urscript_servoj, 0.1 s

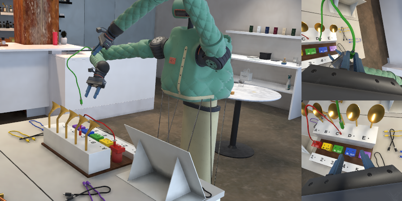R joints 57 71 -72 137 -135 58 -133, 633 -259 294, 58 28 -76, 43 -90 0, 50. L joints 136 9 -117 117 -98 31 -76, 614 -259 557, 40 -52 -75, -37 -84 39, 12. Torso joints 792. Base. Camera 1687 1411 780, -66 -71 -25, -74 67 6
servoj([1.0013, 1.2459, -1.2484, 2.3845, -2.3497, 1.0170, -2.3281]) # right
rq_move(139) # right
servoj([2.3699, 0.1535, -2.0417, 2.0422, -1.7140, 0.5358, -1.3185]) # left
rq_move(227) # left
set_torso([0.792])
set_base([0.000, 0.000, 0.0000])

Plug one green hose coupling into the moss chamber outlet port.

servoj([1.0030, 1.2455, -1.2476, 2.3851, -2.3475, 1.0188, -2.3284]) # right
servoj([2.3272, 0.1257, -2.0625, 2.0638, -1.8978, 0.5524, -1.1844]) # left
rq_move(255) # left
set_torso([0.791])
set_base([0.000, 0.000, -0.0002])
